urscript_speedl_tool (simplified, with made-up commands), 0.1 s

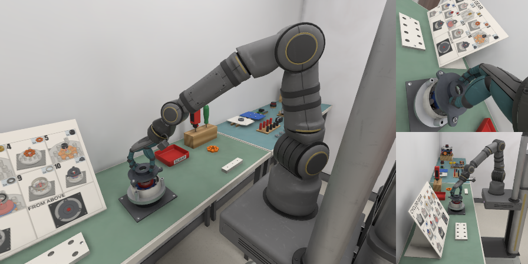R -178 331 492, -5 100 0, -98 -5 18, 41, tips 13 13 104, 17 66 105, 3 66 105. Base. Camera 453, -1 39 92, 100 1 0

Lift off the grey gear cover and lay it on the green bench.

speedl(in_tool([-0.101, 0.151, -0.001, 0.00, -0.01, 0.07]), a=5)
rq_move(173)
set_thumb([0.000, 0.000, 0.000])
set_index([0.000, 0.000, 0.000])
set_middle([0.000, 0.000, 0.000])
set_base([0.000, 0.000, 0.00])
